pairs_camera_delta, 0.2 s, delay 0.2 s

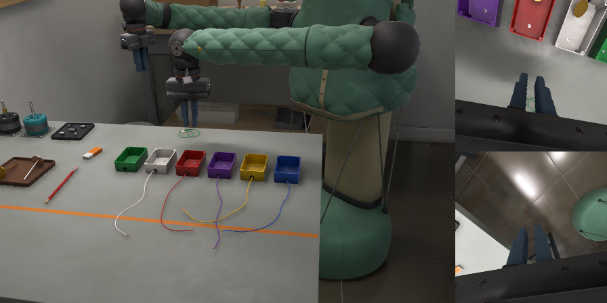R -297 -289 1512, 4 89 45, 66 -36 66, 12. L -103 -82 1218, 3 92 39, -99 -3 13, 13. Camera 569, -4 -89 -46

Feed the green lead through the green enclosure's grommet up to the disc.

R: position x=+0 y=+0 z=+0 rotation rx=+0.1 ry=-0.1 rz=+0.1 | L: position x=+15 y=-20 z=+98 rotation rx=+3.2 ry=-0.8 rz=-0.9
